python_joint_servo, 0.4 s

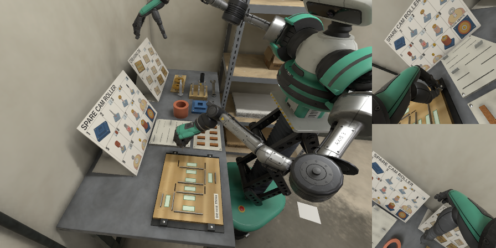R joints 106 24 -77 55 -107 82 -150, 655 -159 432, -3 1 -100, 100 0 -3, 96, tips 15 -12 123, 21 106 124, 4 106 125, -13 107 122, -28 104 102. L joints 54 46 -74 109 23 -68 63, 508 132 82, 10 7 -99, -99 8 -9, 0, tips 15 -40 124, 24 -52 126, 7 -52 125, -10 -43 56, -22 -42 51. Torso joints 364. Base. Camera 506 624 657, -1 -73 -68, -100 -1 3
right.servo_j([1.850, 0.420, -1.350, 0.958, -1.870, 1.431, -2.617])
right.gripper.move(0.096)
right.move_thumb(0.015, -0.012, 0.123)
right.move_index(0.021, 0.106, 0.124)
right.move_middle(0.004, 0.106, 0.125)
right.move_ring(-0.013, 0.107, 0.122)
right.move_little(-0.028, 0.104, 0.102)
left.servo_j([0.938, 0.805, -1.285, 1.900, 0.400, -1.185, 1.097])
left.gripper.move(0.000)
left.move_thumb(0.015, -0.040, 0.124)
left.move_index(0.024, -0.052, 0.126)
left.move_middle(0.007, -0.052, 0.125)
left.move_ring(-0.010, -0.043, 0.056)
left.move_little(-0.022, -0.042, 0.051)
torso.move(0.364)
base.move(0.000, 0.000, 0.000)

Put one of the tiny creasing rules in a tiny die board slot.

left.servo_j([0.925, 1.038, -1.247, 1.877, 0.514, -0.980, 0.956])
left.move_thumb(0.017, -0.056, 0.118)
left.move_index(0.022, -0.044, 0.123)
left.move_middle(0.006, -0.044, 0.121)
left.move_ring(-0.010, -0.044, 0.056)
